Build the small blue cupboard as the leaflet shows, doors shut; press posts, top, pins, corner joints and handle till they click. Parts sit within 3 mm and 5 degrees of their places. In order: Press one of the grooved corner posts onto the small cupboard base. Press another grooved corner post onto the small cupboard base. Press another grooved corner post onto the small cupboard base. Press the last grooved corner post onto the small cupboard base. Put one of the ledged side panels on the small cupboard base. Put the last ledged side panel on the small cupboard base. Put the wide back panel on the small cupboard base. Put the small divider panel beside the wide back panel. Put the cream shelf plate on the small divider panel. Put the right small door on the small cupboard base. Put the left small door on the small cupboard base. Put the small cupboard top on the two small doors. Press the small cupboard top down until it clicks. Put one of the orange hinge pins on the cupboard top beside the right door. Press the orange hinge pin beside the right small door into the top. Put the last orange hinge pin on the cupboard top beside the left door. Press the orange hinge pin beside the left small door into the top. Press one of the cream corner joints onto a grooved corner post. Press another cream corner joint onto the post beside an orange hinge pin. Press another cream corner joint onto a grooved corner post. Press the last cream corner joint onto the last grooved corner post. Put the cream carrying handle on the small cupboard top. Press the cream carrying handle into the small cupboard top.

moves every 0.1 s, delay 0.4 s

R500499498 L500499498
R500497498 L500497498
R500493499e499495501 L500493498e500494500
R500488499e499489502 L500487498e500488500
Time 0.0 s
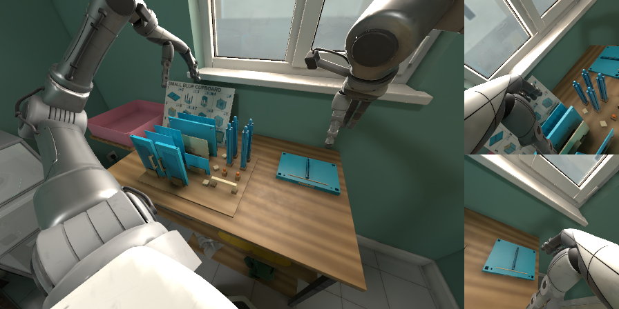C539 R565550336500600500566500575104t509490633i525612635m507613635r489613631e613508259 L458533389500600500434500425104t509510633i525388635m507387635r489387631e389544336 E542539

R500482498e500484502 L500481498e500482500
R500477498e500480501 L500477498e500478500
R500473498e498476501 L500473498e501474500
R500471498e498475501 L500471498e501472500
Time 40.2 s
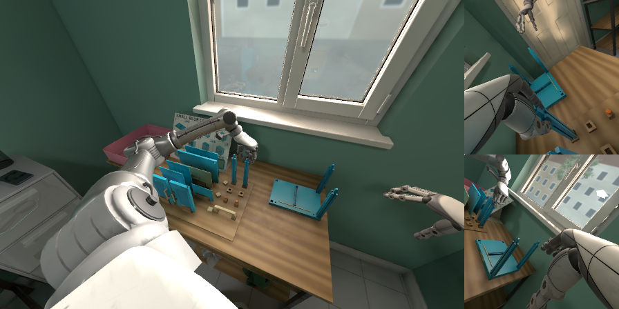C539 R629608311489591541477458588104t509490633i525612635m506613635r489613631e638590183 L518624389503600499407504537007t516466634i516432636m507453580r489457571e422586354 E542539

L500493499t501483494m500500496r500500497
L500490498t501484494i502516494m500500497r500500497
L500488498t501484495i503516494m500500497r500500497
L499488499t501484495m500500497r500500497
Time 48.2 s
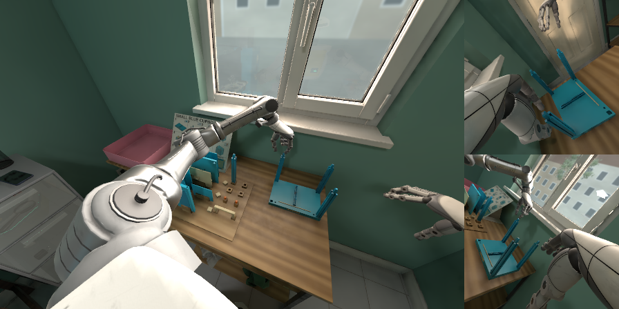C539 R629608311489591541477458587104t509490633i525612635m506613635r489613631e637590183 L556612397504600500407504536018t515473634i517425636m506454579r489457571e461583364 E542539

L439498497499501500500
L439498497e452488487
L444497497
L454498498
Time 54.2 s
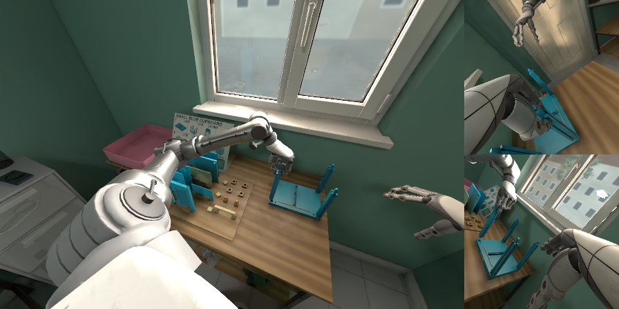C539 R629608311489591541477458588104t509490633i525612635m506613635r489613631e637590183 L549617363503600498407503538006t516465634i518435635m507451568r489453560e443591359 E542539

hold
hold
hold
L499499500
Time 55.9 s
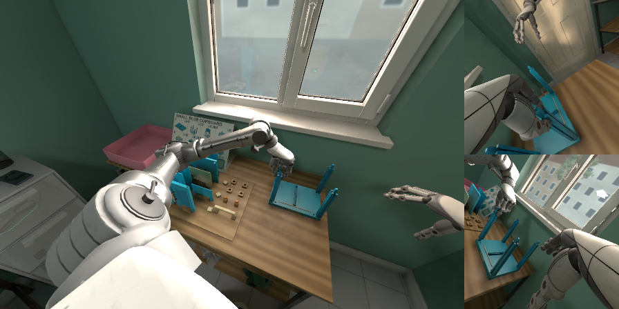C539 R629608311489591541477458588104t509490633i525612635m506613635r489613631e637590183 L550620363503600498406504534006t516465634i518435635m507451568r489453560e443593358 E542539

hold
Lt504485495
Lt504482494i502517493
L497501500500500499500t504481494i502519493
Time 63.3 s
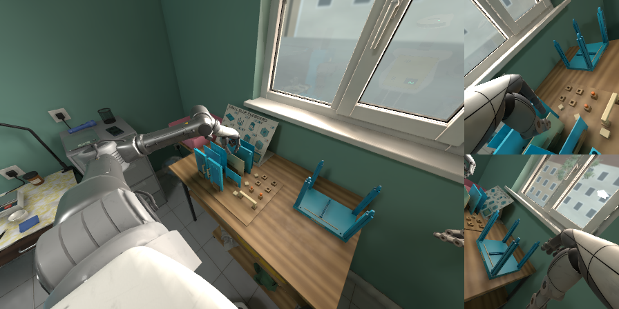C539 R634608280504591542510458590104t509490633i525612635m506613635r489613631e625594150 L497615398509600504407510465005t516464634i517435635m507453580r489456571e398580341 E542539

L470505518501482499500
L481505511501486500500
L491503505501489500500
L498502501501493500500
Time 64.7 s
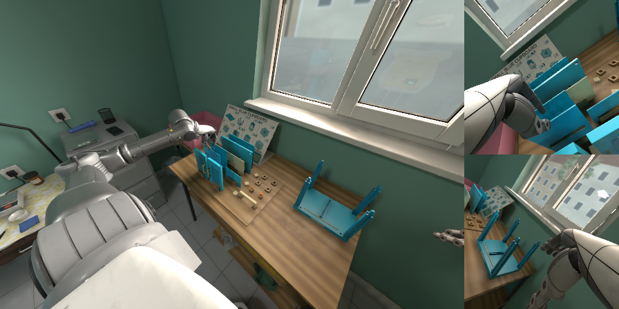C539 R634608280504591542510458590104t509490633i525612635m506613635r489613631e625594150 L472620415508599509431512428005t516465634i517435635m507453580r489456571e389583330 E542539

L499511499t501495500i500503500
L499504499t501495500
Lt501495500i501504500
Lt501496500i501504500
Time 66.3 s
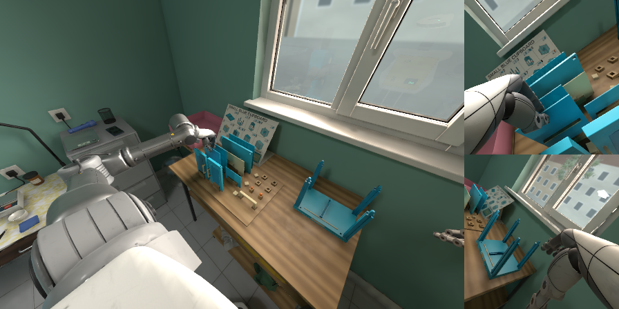C539 R634608280504591542510458590104t509490633i525612635m506613635r489613631e625594150 L471624415508599508431512428000t518455634i518442635m507452576r489456567e389586329 E542539

R500499499 L507447496500509500500t502479491m500500497r500499497e501468512
L512443493500511500500t502479491m500500497r500499498
L518445490500512500500t502479491m500499498
L525450486499512500500t502479491r500498499
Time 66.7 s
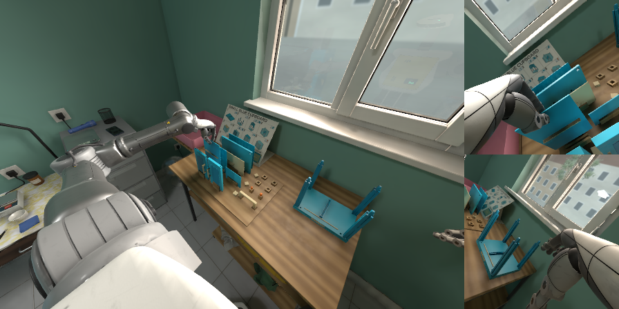C539 R634608280504591542510458590104t509490633i525612635m506613635r489613631e625594150 L472610415508599508429511430000t518455634i518442635m507452572r489456563e388579331 E542539

L532453483499513500500t502479491
L537459479500513500500t502479491m500500499
L541466477500513500500t502479491
L545473475500513499500t502479491
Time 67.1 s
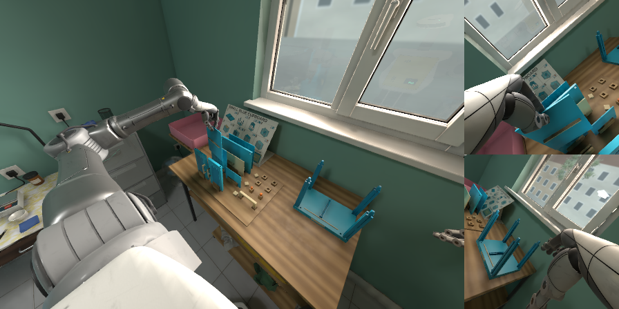C539 R634608280504591542510458590104t509490633i525612635m506613635r489613631e625594150 L478589412509599507420511442000t518455634i518442635m507451568r489454561e390566336 E542539

L547478475500512499500t501479491
L549483474500511499500t501479491
L550487473499511499500t501479491i504520491
L551490472499511499500t501479491
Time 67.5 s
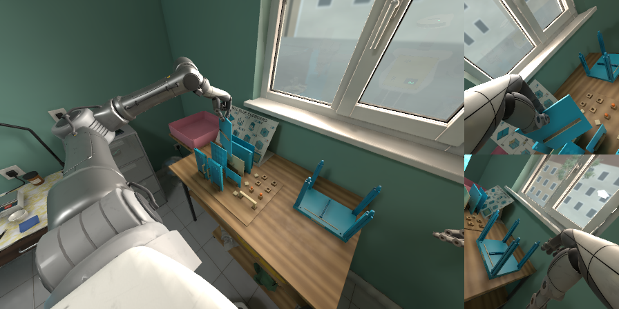C539 R634608280505591542510458590104t509490633i525612635m506613635r489613631e625594150 L493574404509599505410510457000t518455634i518442635m507451568r489453560e396555344 E542539

L551492472500511499500t501479491
L552494472500511499500t501479491
L551496472500511499500t501479491
L550498473500510499500t501479491
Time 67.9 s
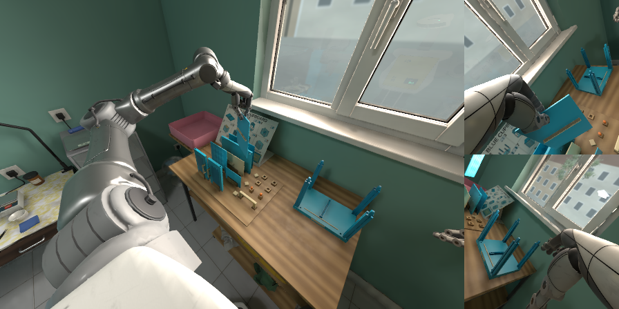C539 R634608280505591542510458590104t509490633i525612635m506613635r489613631e625594150 L513568394510599503405510472000t518455634i518442635m507451567r489453560e408554353 E542539

L550499473500509499500t501479491
L550499473500509499500t501479491
L551500472500510499500t501479491
L550501472500510499500t501479491
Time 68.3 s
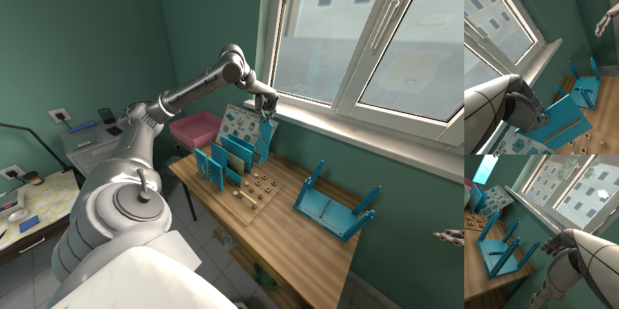C539 R634608280505591542510458590104t509490633i525612635m506613635r489613631e625594150 L534566383510599501401510487000t518455634i518442635m507451567r489453560e425558362 E542539

L550501472500510499500t501479492
L549501473500509499500t501479492
L550502473500510499500t501479491
L549503474500510499500t501479491
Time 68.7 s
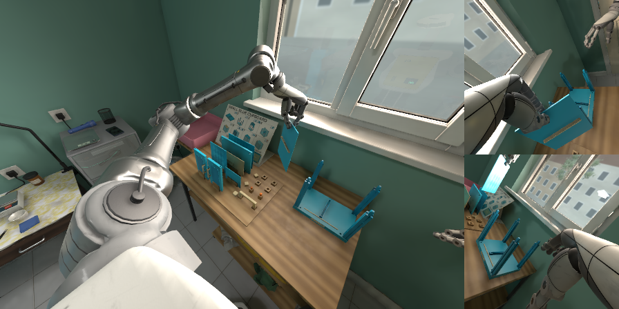C539 R634608280505591542510458590104t509490633i525612635m506613635r489613631e624594150 L555566372510599500401510500000t518455634i518442635m507451567r489453560e446561368 E542539

L549503474501510499500t501479491
L549503474501510499500t501480491
L549502473500511499500t501480491
L549502473500511499500t501480491
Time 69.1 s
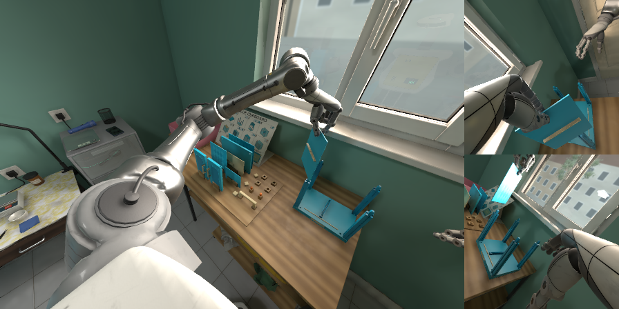C539 R634608280504591542510458590104t509490633i525612635m506613635r489613631e624594150 L576567361510599498402510515000t518455634i518442635m507451567r489453560e467562369 E542539

L549502474500511499500t501480491
L549503474500513499500t500480491
L549502475500514499500t500480491
L548503475500516499500t500480491
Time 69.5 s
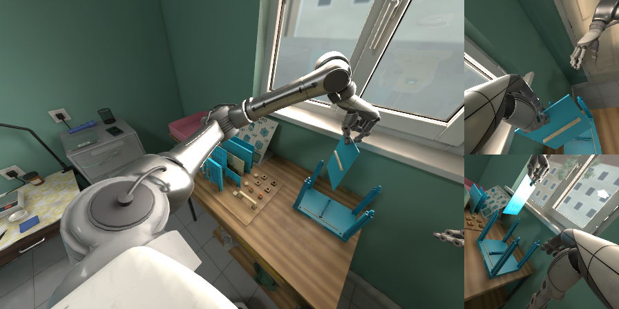C539 R634608279504591542510458590104t509490633i525612635m506613635r489613631e624594150 L597569351509600497405510529000t518455634i518442635m507451567r489453560e488562365 E542539

L543503478500517498500t500480491
L531502483500516498500t500480492
L518502490500513499500t500480492
L508501496500509499500t500480492
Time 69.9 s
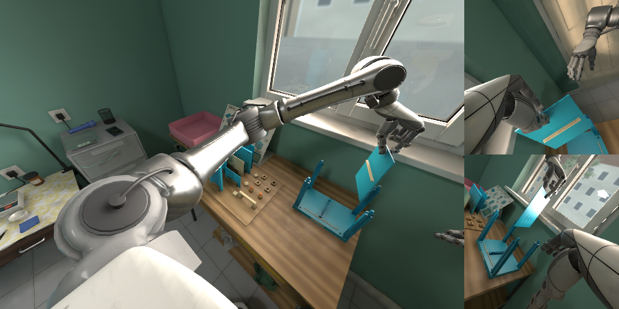C539 R633608279504591542510458590104t509490633i525612635m506613635r489613631e624594150 L617570340508600495412509547000t518455634i518442635m507451567r489453560e510558357 E542539

L503500499500506499500t500479491
L500500500500503499500t500479491
L499500500500502499500t500479491
Lt500479491
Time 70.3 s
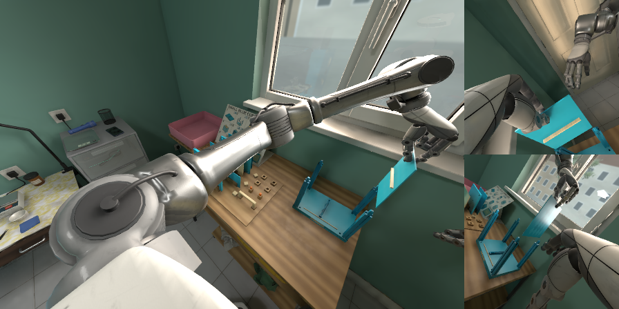C539 R633608280504591542510458590104t509490633i525612635m506613635r489613631e623594150 L630572334507600493424510565000t518455634i518442635m507451567r489453560e526553346 E542539

Lt500479491
L498498499500500500500t500479491
Lt500479491
Lt500479491
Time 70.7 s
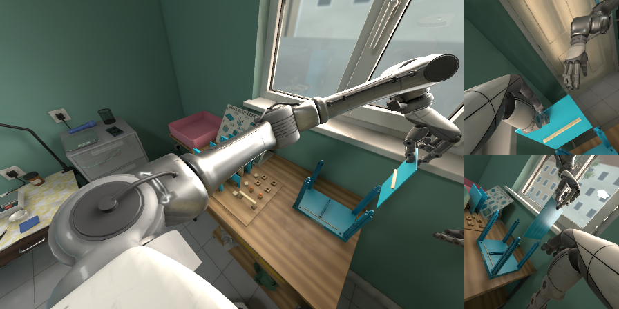C539 R633608280504591542510458590104t509490633i525612635m506613635r489613631e624594150 L631572334508599493428511568000t518455634i518442635m507451567r489453560e529551343 E542539

L498499500t500479491
Lt500479491
L497500500t500479491
L496501500t500479491
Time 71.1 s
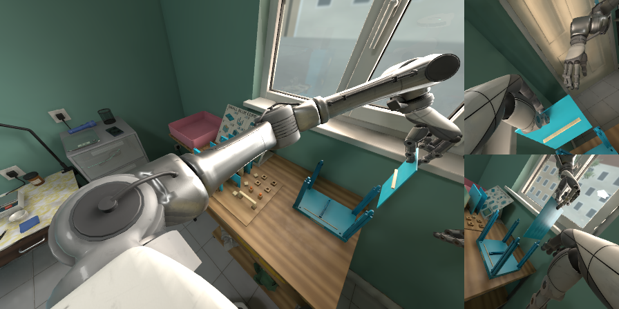C539 R633608280504591542510458590104t509490633i525612635m506613635r489613631e624594150 L631572334507599493428510568000t518455634i518442635m507451567r489453560e529551343 E542539

L495502501t500479491
L495503501t500479491
L497505500t500479491
L498506499t500479491
L498509499t500479491
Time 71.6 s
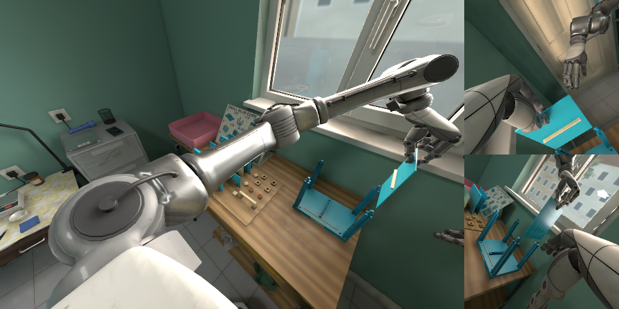C539 R633608280504591542510458590104t509490633i525612635m506613635r489613631e624594150 L630573334507599493428510568000t518455634i518442635m507451567r489453560e529552343 E542539

L498511499t500479491i504521490
L498513499t500480491
L498512499501501500500t500479491
L498511499t500479491
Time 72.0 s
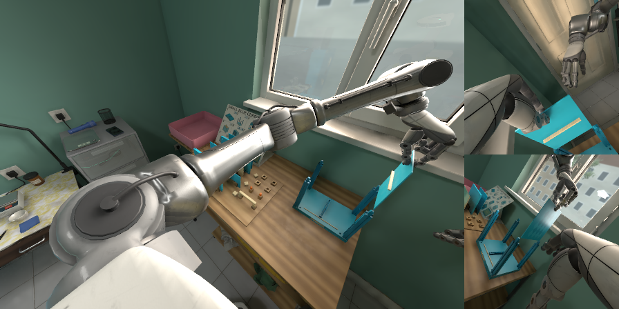C539 R633608280504591542510458590104t509490633i525612635m506613635r489613631e624594150 L630575334508599493428511568000t518455634i518442635m507451567r489453560e528554344 E542539

L498509499t499480491
L498505499t499480491
Lt499480491
Lt499479492
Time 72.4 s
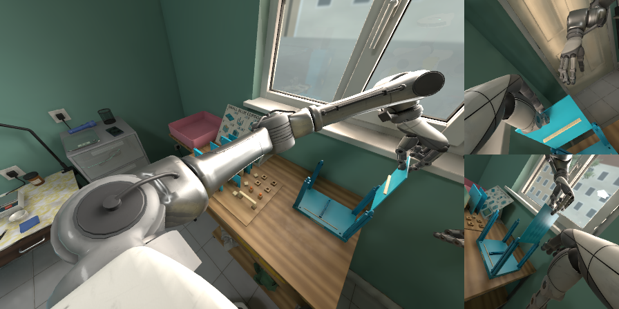C539 R633608280504591542510458590104t509490633i525612635m506613635r489613631e624594150 L630580334507599493428510569000t518455634i518442635m507451567r489453560e527557344 E542539

Lt499479492
Lt499479491
Lt499479491
L497499500t499479491
Lt499480491
L497499501t499480491
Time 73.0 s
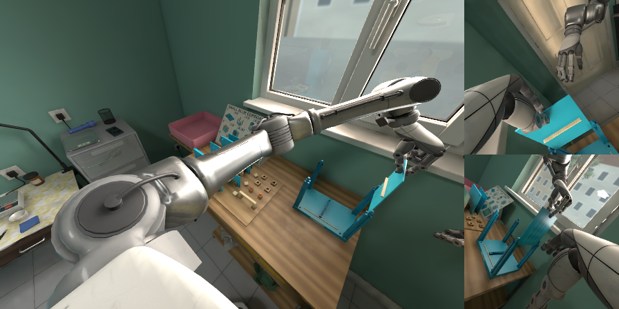C539 R633608280504591542510458590104t509490633i525612635m506613635r489613631e624594150 L630583334507600493428510569000t518455634i518442635m507451567r489453560e527559344 E542539

Lt499480491
L498498500t499479491
Lt499479491
L498502499t499480491
L498509500t499480491
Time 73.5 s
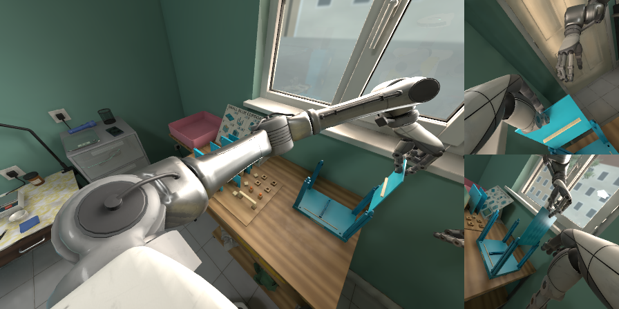C539 R633608280504591542510458590104t509490633i525612635m506613635r489613631e624594150 L630583334507600493428510569000t518455634i518442635m507451567r489453560e527559344 E542539

L498521500t499480491
L498534500t499479492
L497545499t499479492
L498550499t499479492e498525496
L498551499t499479491
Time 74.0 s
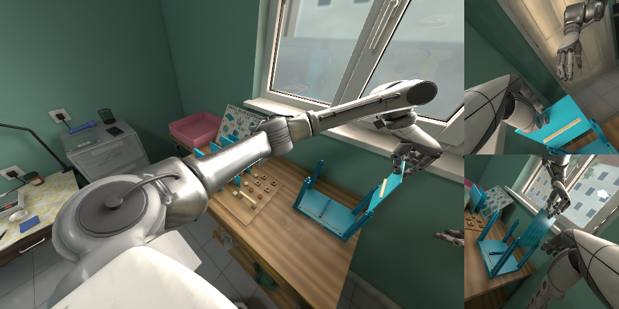C539 R633608280504591542510458590104t509490633i525612635m506613635r489613631e624594150 L630586334507600493428510569000t518456634i518442635m507451567r489453560e527560344 E542539

L498549500t499479491
L498543500t499479491
L498534499t499480491
L498524499t499480491
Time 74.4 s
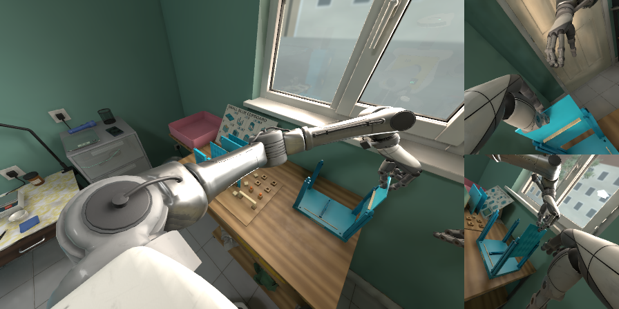C539 R633608280504591542510458590104t509490633i525612635m506613635r489613631e624594150 L630604334507600493428510569000t518455634i518442635m507451567r489453560e525569343 E542539

L497516500t499480491
L498509500t499480491
L498503500t499480491
Lt499480491
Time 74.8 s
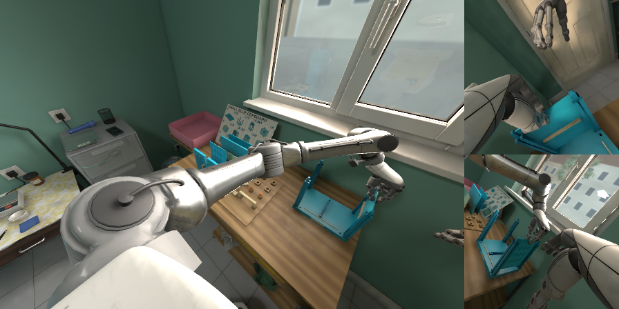C539 R633608280504591542510458590104t509490633i525612635m506613635r489613631e624594150 L630621334507600493428510569000t518455634i518442635m507451567r489453560e525579341 E542539

Lt499480492
Lt499480492
Lt500490496i502511496
L498498500t500500499i500500501
Lt500501500i500499500
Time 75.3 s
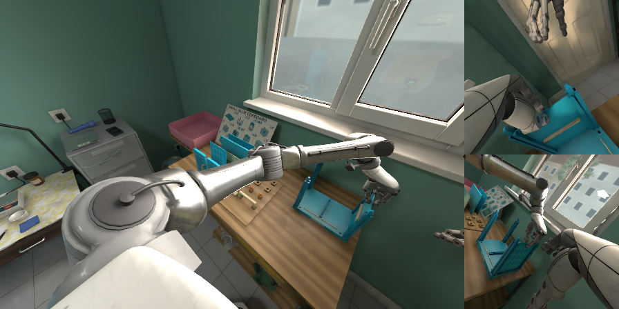C539 R633608280504591542510458590104t509490633i525612635m506613635r489613631e624594150 L630625334507600493428510569000t518456634i518442635m507451567r489453560e524581340 E542539

hold
Lt500501500i500500499
Li500500499
Lt499505500i499496500m500500501
Lt499506500i499494500m500500502r500502505
Lm500502508
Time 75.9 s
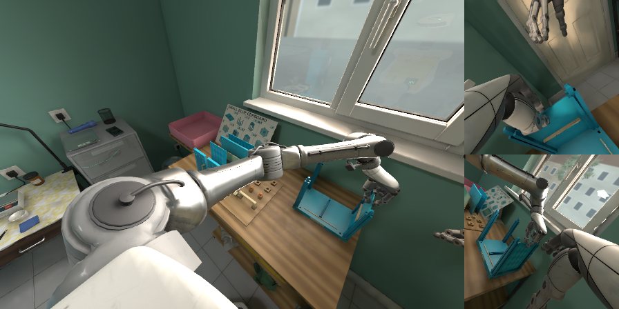C539 R633608280504591542510458590104t509490633i525612635m506613635r489613631e624594150 L630625334507600493428510569000t517457634i518440635m507451567r489453560e524581340 E542539

L498494499i499498500m500501505r500501506
L498486499t500502501m499501507r500501506
L496479501500496500500m499500506
L491476504500490500500r500501503
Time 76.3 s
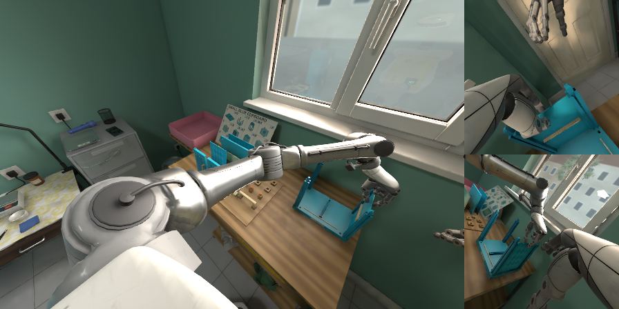C539 R633608280504591542510458590104t509490633i525612635m506613635r489613631e624594150 L630625334507600493428510569003t516462634i517435635m507452569r489454563e524581340 E542539

L481477510500485500500
L469480517500482500500m500500501r500501501e462505527
L459484524499482500500
L452486528499483500500
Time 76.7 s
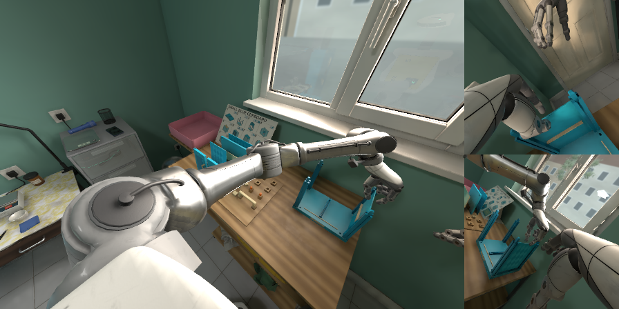C539 R633608280504591542510458590104t509490633i525612635m506613635r489613631e624594150 L629619334507600494426510566005t516465634i517434635m506453578r489456570e523580341 E542539

L450488529499485500500
L450490529500486501500
L449492529500487501500
L449493530499488501500
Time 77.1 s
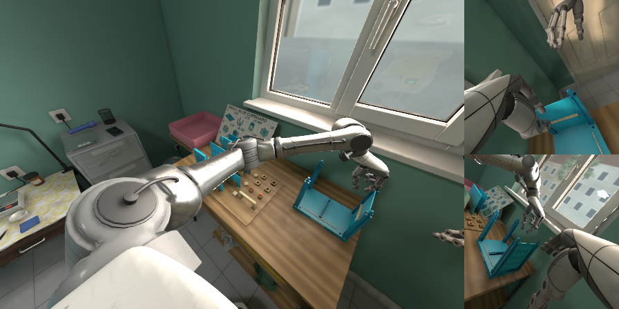C539 R633608280504591542510458590104t509490633i525612635m506613635r489613631e624594150 L616612342509600496412510546005t516465635i517434635m507453580r489457571e508582352 E542539

L449495531499489500500
L449496531500490500500
L449498531500490501500
L449499530500490501500
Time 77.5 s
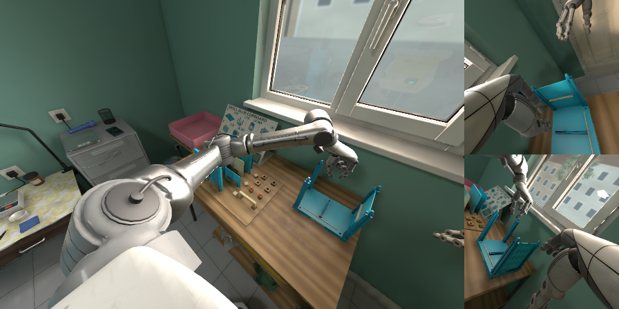C539 R633608280504591542510458590104t509490633i525612635m506613635r489613631e624594150 L596608354510600498404510528005t516465635i517434635m507453580r489457571e487585360 E542539

L449500530499490501500
L449500530499490501500
L449501531500490501500
L449502530500490501500
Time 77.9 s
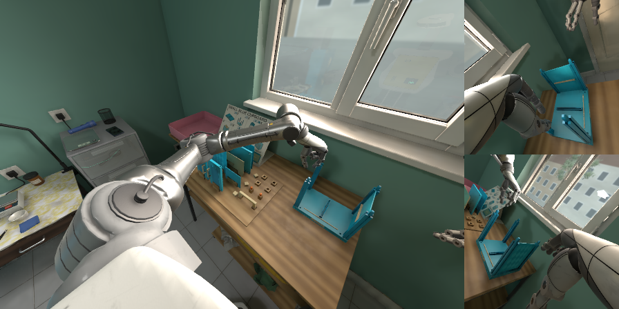C539 R634608279504591542510458590104t509490633i525612635m506613635r489613631e624594150 L576607366510599499401510513005t516465635i517434635m507453580r489457571e466586363 E542539

L450503529500490500500
L449504530500490500500
L450505530500490501500
L450506530500490501500
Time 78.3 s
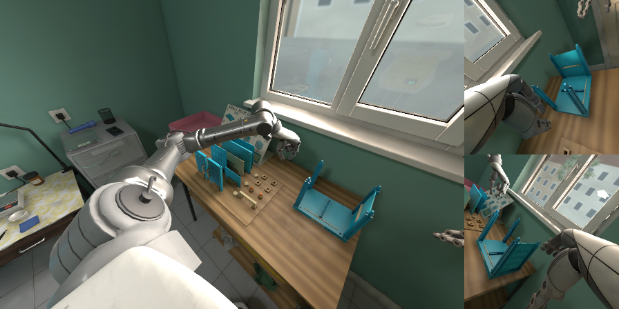C539 R634608280504591542510458590104t509490633i525612635m506613635r489613631e624594150 L556607378510600500400510498005t516465635i517434635m507453580r489457571e446584362 E542539

L450506529500490501500
L450506529500490500500
L450507529500489500500
L450507529500488501500
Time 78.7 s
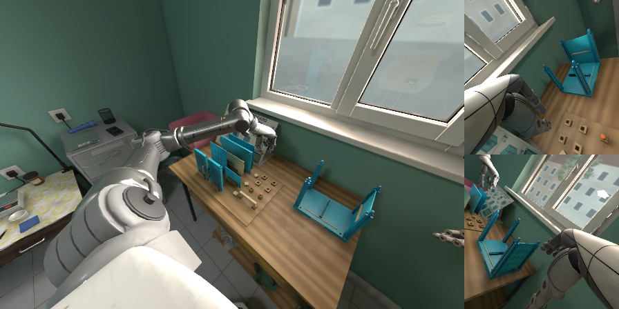C539 R634608280504591542510458590104t509490633i525612635m506613635r489613631e625594150 L536609391510600501402510484005t516465635i517434635m507453580r489457571e427581358 E542539

L451508529500488501500
L451508528500488501500
L451509528501486501500
L451509528501484501500
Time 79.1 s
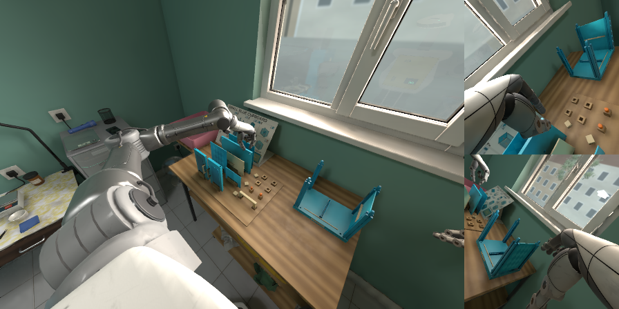C539 R634608280504591542510458590104t509490633i525612635m506613635r489613631e625594150 L515612403510600502405510470005t516465635i517434635m507453580r489457571e412576352 E542539

L454510526500483500500
L460510523500482500500
L471508517501483501500
L484506509501487501500
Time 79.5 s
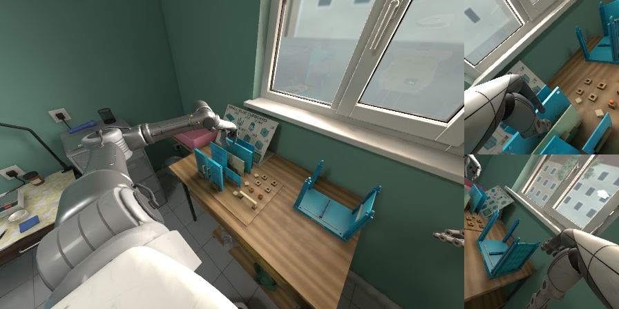C539 R634608280504591542510458590104t509490633i525612635m506613635r489613631e625594150 L495616415508600504413509452005t516465635i517434635m507453580r489457571e402571347 E542539

L493503503501491501500
L497501500501494500500
hold
L500500498500499500500
